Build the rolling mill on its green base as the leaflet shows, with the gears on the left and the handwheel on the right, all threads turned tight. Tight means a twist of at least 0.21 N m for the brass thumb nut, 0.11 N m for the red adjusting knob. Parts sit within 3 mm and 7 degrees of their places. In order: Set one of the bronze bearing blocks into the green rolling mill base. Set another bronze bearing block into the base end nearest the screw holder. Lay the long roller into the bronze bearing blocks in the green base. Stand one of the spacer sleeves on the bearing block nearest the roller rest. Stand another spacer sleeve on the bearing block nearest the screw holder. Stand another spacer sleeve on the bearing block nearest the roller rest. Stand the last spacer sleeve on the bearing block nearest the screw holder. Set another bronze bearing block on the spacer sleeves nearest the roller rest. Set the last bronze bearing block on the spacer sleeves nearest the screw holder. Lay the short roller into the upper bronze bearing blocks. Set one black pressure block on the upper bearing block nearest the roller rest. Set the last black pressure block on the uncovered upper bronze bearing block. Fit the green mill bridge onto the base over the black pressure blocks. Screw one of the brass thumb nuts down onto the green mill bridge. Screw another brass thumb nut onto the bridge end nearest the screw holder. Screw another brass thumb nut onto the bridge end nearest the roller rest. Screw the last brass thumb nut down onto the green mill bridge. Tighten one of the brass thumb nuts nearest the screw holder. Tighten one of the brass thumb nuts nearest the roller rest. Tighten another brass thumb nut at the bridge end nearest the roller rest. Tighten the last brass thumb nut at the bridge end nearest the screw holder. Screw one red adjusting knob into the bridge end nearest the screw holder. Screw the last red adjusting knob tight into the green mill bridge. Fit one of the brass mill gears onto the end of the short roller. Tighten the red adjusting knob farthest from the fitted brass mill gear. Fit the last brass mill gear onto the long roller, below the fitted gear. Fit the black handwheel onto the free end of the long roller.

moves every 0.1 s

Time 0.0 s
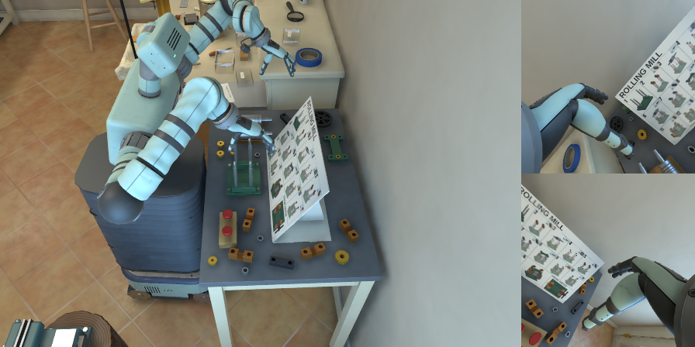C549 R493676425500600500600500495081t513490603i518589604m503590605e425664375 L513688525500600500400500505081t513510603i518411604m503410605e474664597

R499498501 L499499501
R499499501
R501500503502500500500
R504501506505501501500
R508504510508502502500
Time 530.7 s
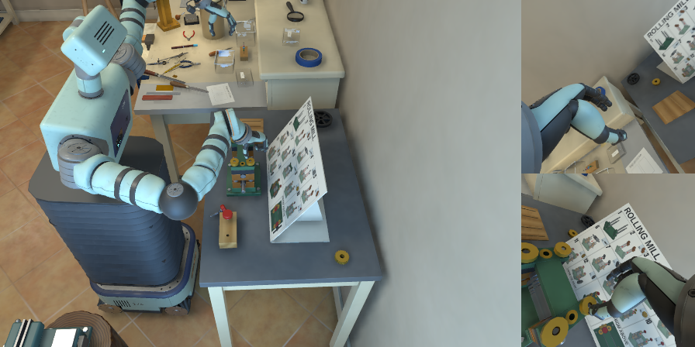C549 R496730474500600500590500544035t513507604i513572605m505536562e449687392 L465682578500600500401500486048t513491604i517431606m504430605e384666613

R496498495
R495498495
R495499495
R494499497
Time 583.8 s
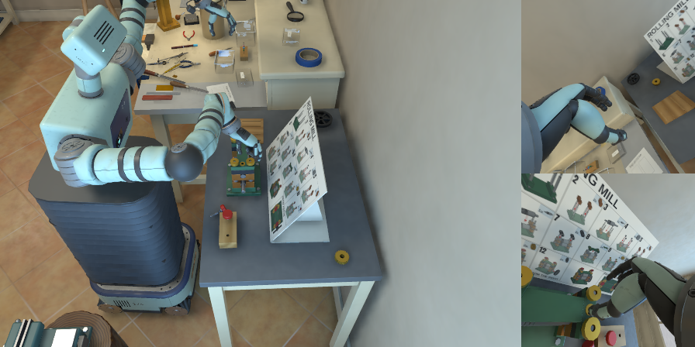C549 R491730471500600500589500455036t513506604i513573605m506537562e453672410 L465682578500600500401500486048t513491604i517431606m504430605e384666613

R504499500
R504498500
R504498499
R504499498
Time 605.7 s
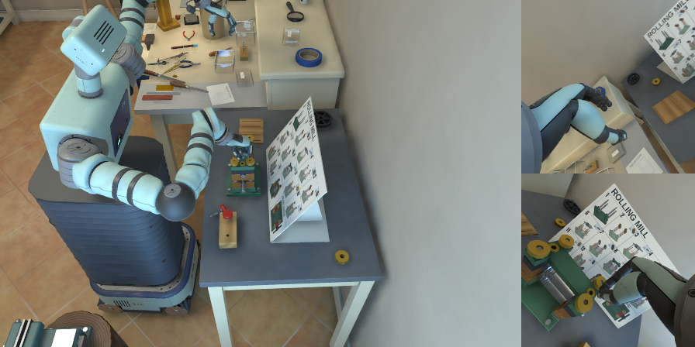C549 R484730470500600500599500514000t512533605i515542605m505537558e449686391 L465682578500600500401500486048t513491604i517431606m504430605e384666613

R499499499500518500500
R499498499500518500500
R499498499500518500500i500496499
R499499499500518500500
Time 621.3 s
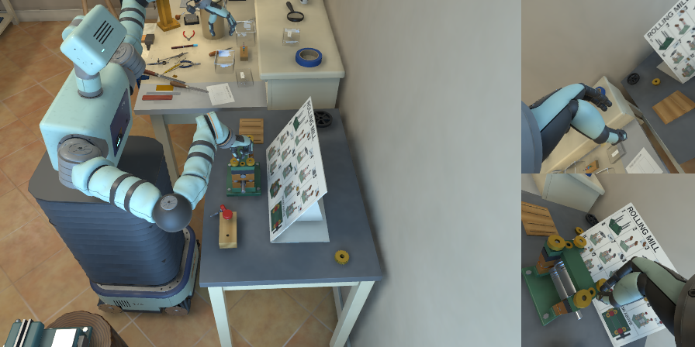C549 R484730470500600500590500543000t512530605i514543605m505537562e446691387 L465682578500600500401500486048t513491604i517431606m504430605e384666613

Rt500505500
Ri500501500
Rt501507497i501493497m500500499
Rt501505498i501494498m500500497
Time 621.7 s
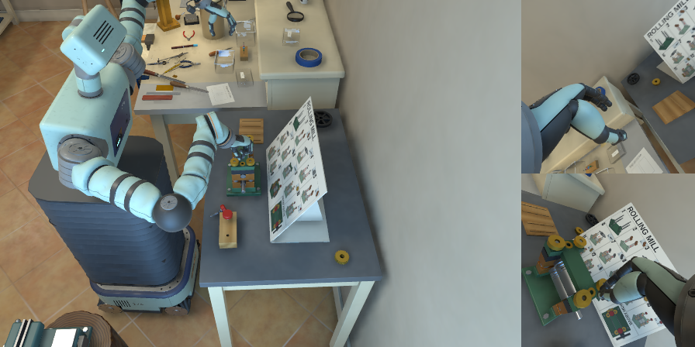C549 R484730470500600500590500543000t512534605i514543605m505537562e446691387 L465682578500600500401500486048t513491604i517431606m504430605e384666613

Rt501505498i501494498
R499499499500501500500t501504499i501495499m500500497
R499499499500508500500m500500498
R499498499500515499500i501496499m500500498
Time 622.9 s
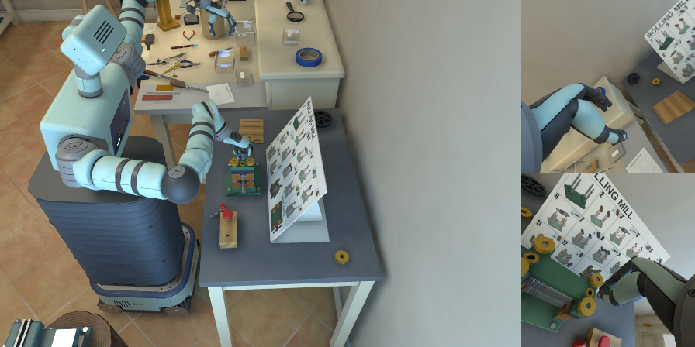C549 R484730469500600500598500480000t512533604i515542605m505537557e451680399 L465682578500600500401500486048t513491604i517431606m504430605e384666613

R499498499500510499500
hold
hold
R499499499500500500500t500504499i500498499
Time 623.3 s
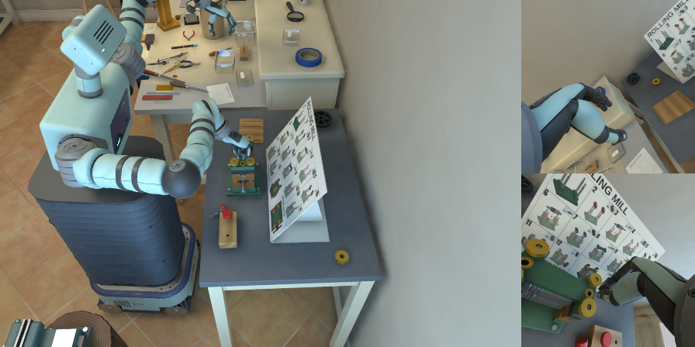C549 R484730469501600500597499475000t512533604i515542605m505537557e452677401 L465682578500600500401500486048t513491604i517431606m504430605e384666613

Rt500497500i499504501m500500501
Rt500486501i498518502m500500503
Rt501480500i499521501m500500505
Rt501482500i499524500
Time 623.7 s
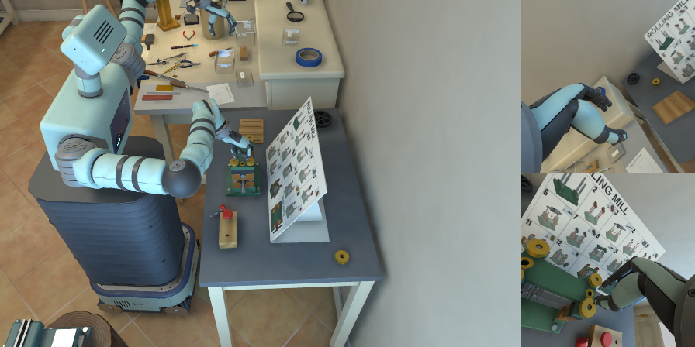C549 R484730470500600500597499475016t513518605i513557607m505537561e452677401 L465682578500600500401500486048t513491604i517431606m504430605e384666613

Rt500489499i499514498
hold
Rt500499500i500501499
hold
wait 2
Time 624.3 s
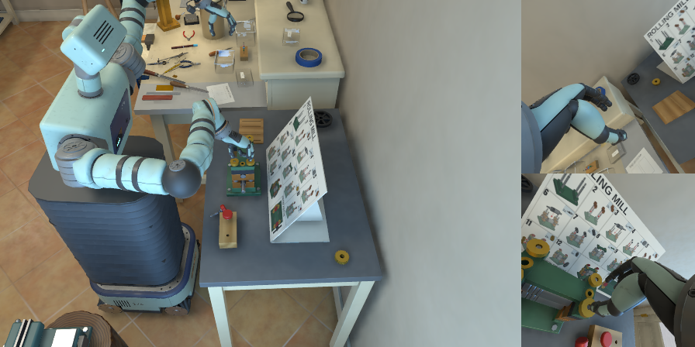C549 R484730469500600500597500475028t513512604i513567605m505537562e452677401 L465682578500600500401500486048t513491604i517431606m504430605e384666613

hold
R497487496500497501500t500496500i500504500
R494479490500491502500
R489500477500479504500t500497500
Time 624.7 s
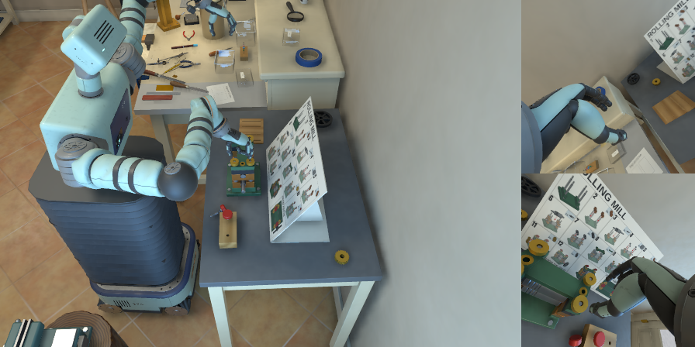C549 R483726467498600500599502485032t513509605i513570605m505537562e450676398 L465682578500600500401500486048t513491604i517431606m504430605e384666613

R485526464500468505500e477546443
R484537456501465503500
R484537454501466500500
R484533459501469499500
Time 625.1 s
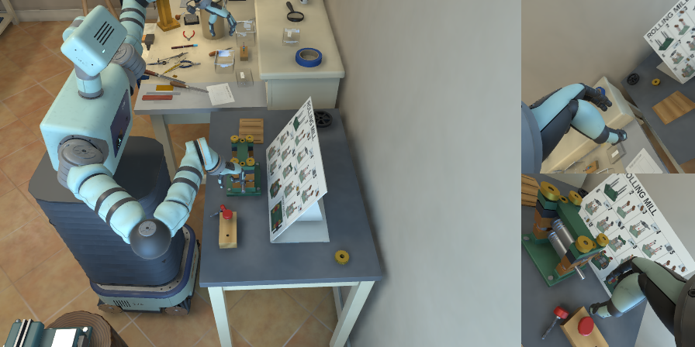C549 R476742448496600499593505536033t513508605i513571605m505537562e435694371 L465682577500600500401500486048t513491604i517431606m504430605e384666613

R486529465501473500500
R490524474501480500500
R494520482501486501500
R497514490500492501500
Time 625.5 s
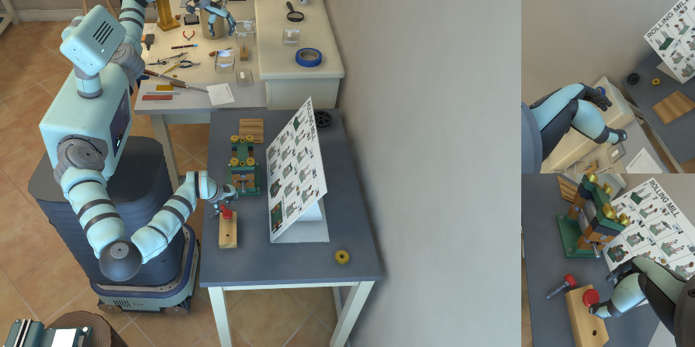C549 R472753437495600499580504560033t513508605i513571605m505537562e420699360 L465682577500600500401500486048t513491604i517431606m504430605e384666613

R498508496
R499503499500499501500
R499500500
hold
hold
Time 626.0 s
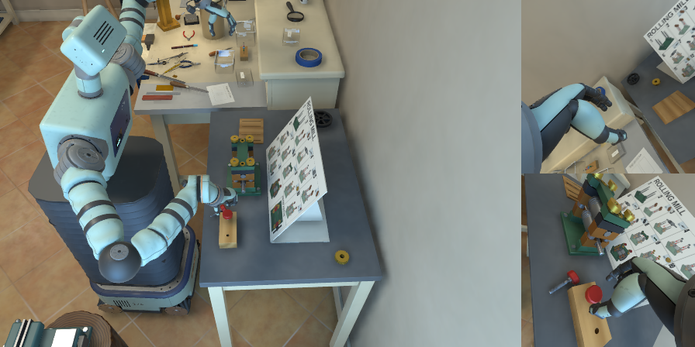C549 R472755437495600499579505562033t513508605i513571605m505537562e419700359 L465682577500600500401500486048t513491604i517431606m504430605e384666613

R499498500
hold
hold
R499498501
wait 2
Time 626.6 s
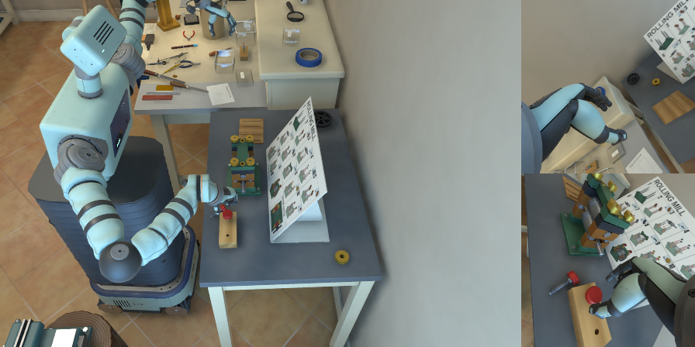C549 R472754437495600499579505562033t513508605i513571605m505537562e420699359 L465682577500600500401500486048t513491604i517431606m504430605e384666613

hold
R500510498500500498500
R500519498499500496500
R499516499
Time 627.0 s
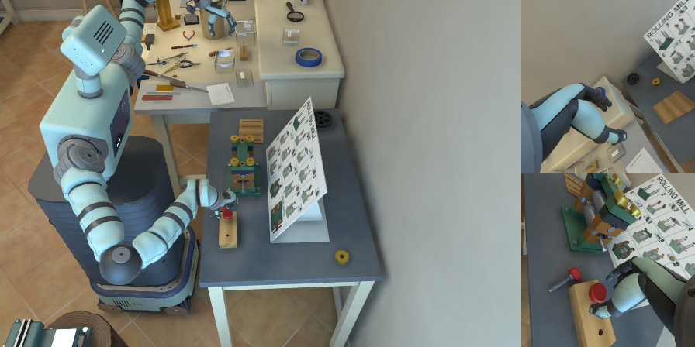C549 R472760437498600498579503562033t513508605i513571605m505537562e419703359 L465682577500600500401500486048t513491604i517431606m504430605e384666613

R499510499500500499500
hold
R499500500
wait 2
Rt500503500i500497500
Rt500505500i500495500
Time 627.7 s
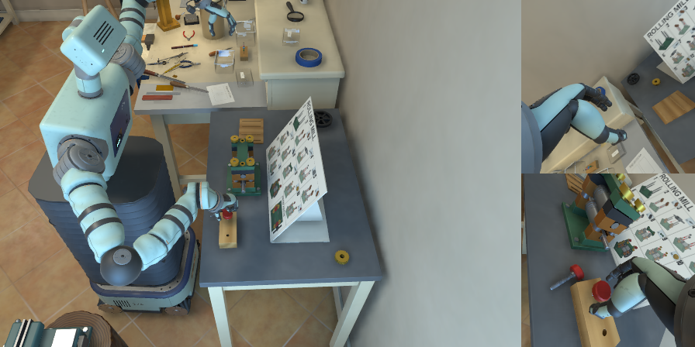C549 R472762437498600498579503562032t513509605i513570605m505537562e419705360 L465682577500600500401500486048t513491604i517431606m504430605e384666613

Rt500505500
Rt500505500i500495500
Rt500504500i500495500
Rt500504500i500495500
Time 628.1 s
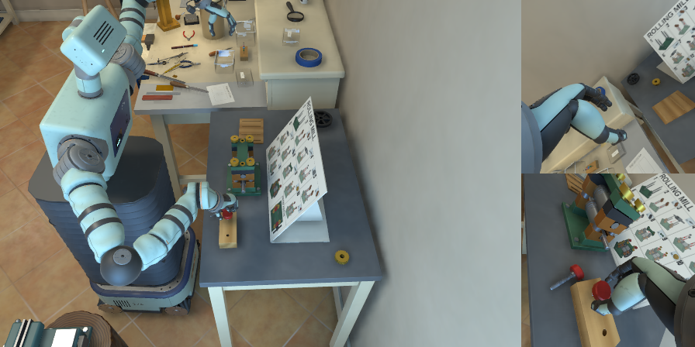C549 R472762437498600498579503562023t513514605i513564605m505537562e419705360 L465682577500600500401500486048t513491604i517431606m504430605e384666613

Rt500504500i500495500
Rt500504500i500495500
Rt500501500i500499500
Rt500506499i500493499m500500499
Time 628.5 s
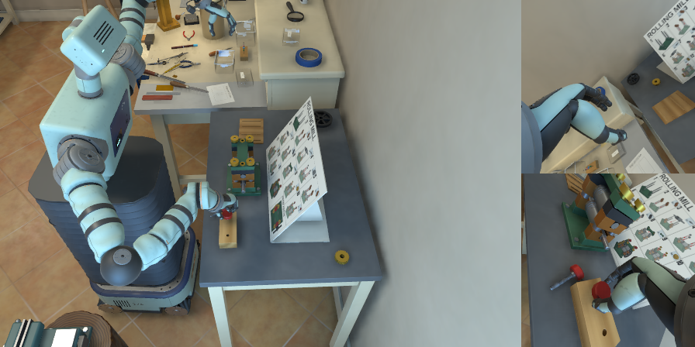C549 R472762437498600498579503562019t513517605i513560606m505537562e419705360 L465682577500600500401500486048t513491604i517431606m504430605e384666613

Rt501514497i502486496m500500497
Rt501519495i502481494
Rm500500497
Rt501520495i502481495m500500497
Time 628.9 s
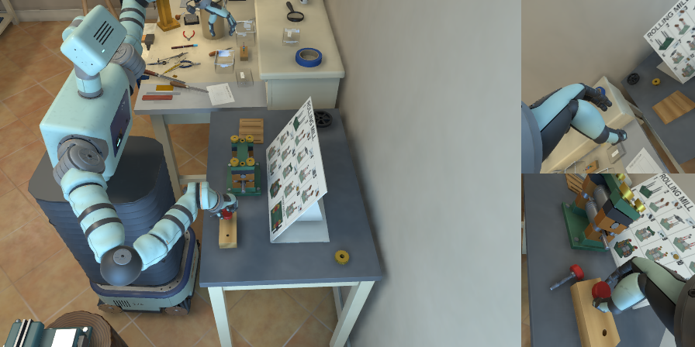C549 R472762437498600498579503562017t513518604i512558605m506537559e419705360 L465682577500600500401500486048t513491604i517431606m504430605e384666613

hold
Rm500500497
hold
R499497499
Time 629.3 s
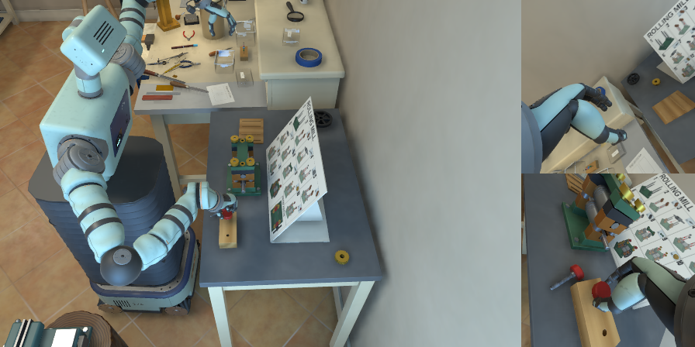C549 R472762437498600498579503562017t513519605i512559606m506537556e419705360 L465682577500600500401500486048t513491604i517431606m504430605e384666613

R499486499i503481494m500500498
R499474501500499500500
R502463507499494499500
R507456514497488499500m500501499
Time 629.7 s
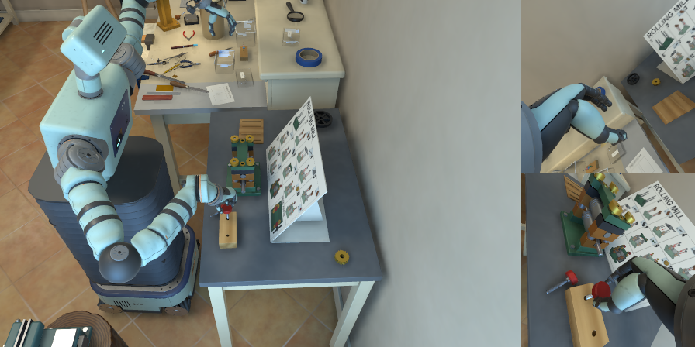C549 R472754437498600498577503563017t513519605i512558605m506537554e420699359 L465682577500600500401500486048t513491604i517431606m504430605e384666613

R514455525495479499500
R519457534494471499500
R519459538495467500500
R516461540497467501500
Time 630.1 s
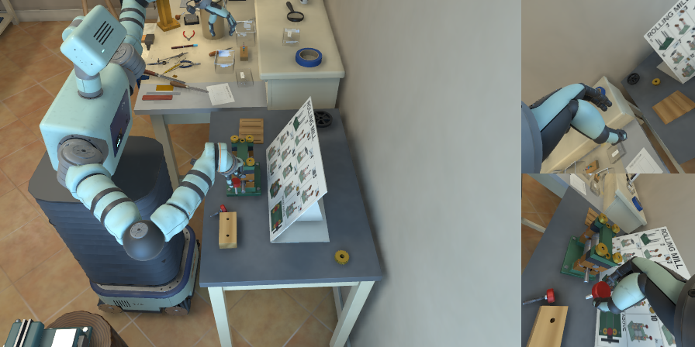C549 R480735449502599490550508586017t513519605i512558605m506538553e435691371 L465682577500600500401500486048t513491604i517431606m504430605e384666613

R510466539501470501500
R504474536506473502500
R501484530507479503500
R500493522506485503500
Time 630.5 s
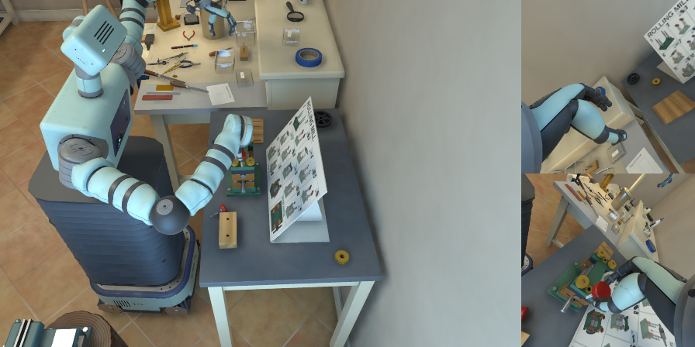C549 R484722468502600496505504600017t513519605i512558605m506538553e446691386 L465682578500600500401500486048t513491604i517431606m504430605e384666613

R499499512504491502500
R499503504
hold
R498501499
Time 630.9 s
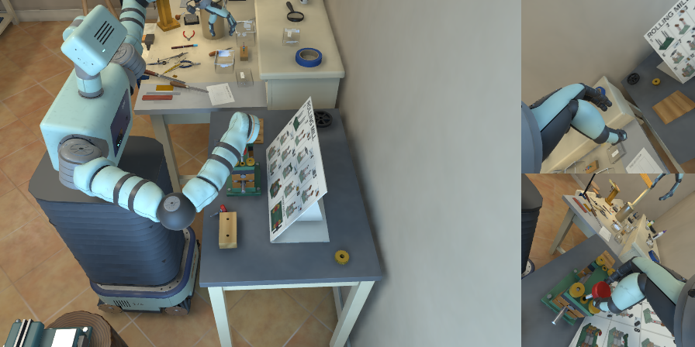C549 R484723472500600499496501600017t513519605i512558605m506538553e448693389 L465682578500600500401500486048t513491604i517431606m504430605e384666613

hold
R499499499
hold
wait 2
Rt500519495m500500499
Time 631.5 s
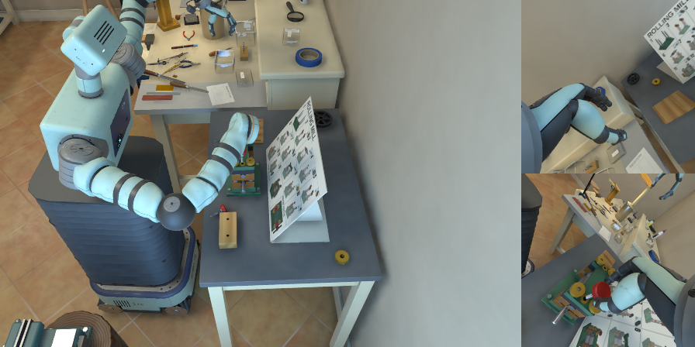C549 R484723472500600499497501600017t513519605i512558605m506538553e448693389 L465682578500600500401500486048t513491604i517431606m504430605e384666613

R498499498
hold
hold
R499498499
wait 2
